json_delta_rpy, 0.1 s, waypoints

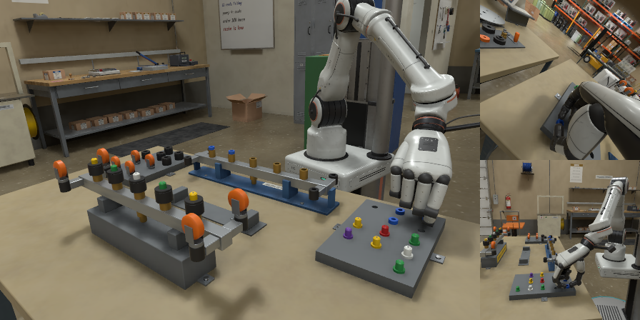R 398 542 20, 8 3 -100, 92 39 8, 3, tips 24 47 154, 26 81 156, 9 61 100, -14 57 90, -30 56 80. Base. Camera 1085 815 402, -56 -76 -33, -79 61 -5

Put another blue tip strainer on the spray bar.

{"arm": {"position": {"x": 0.3, "y": -0.4, "z": 16.8}, "rotation": {"roll": 0.2, "pitch": -0.1, "yaw": 0.0}, "grip": 0.00, "thumb": {"thumb_x": 0.7, "thumb_y": 7.2, "thumb_z": -2.2}, "index": {"index_x": 2.0, "index_y": -8.8, "index_z": -4.2}, "middle": {"middle_x": 0.0, "middle_y": 0.4, "middle_z": -5.6}, "ring": {"ring_x": 0.0, "ring_y": 1.1, "ring_z": -5.4}, "little": {"little_x": 0.0, "little_y": 1.6, "little_z": -4.3}}, "base": {"forward": -0.1, "left": -0.2, "turn_left": 0.0}}
